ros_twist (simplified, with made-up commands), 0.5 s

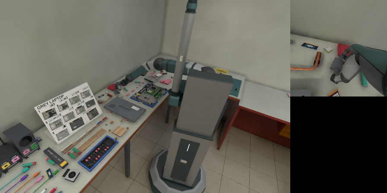R 231 745 828, -27 23 -94, 65 76 0, 20, tips 16 22 106, 17 71 108, 7 43 64. Base. Camera -966 135 1737, 79 21 -58, 29 -96 5

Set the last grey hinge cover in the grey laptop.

twist: {linear: {x: 0.001, y: -0.002, z: 0.129}, angular: {x: 0.00, y: 0.00, z: 0.00}}
gripper: {position: 0.006}
thumb: {thumb_x: 0.000, thumb_y: 0.000, thumb_z: 0.000}
index: {index_x: 0.000, index_y: 0.000, index_z: 0.000}
middle: {middle_x: 0.000, middle_y: 0.002, middle_z: -0.003}
cmd_vel: {linear: {x: 0.000, y: 0.000}, angular: {z: 0.000}}
